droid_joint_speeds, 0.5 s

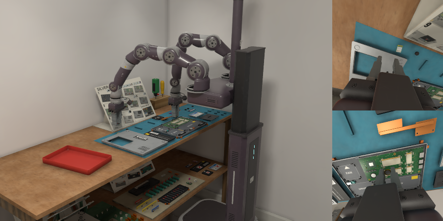R joints -27 47 26 100 -2 7 30, 367 -31 68, -1 -1 -100, -1 -100 1, 19. L joints 20 63 9 73 0 34 -11, 521 353 91, 1 0 -100, 15 -99 0, 34. Torso joints 812. Base. Camera -928 1764 785, 58 -76 -30, -80 -61 0

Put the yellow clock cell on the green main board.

[-0.35, 0.16, 0.00, -0.15, -0.09, -0.01, 0.44, 0.82, 0.00, 0.00, 0.00, 0.00, 0.00, 0.00, 0.01, 0.64, 0.000, 0.000, 0.000, 0.000]
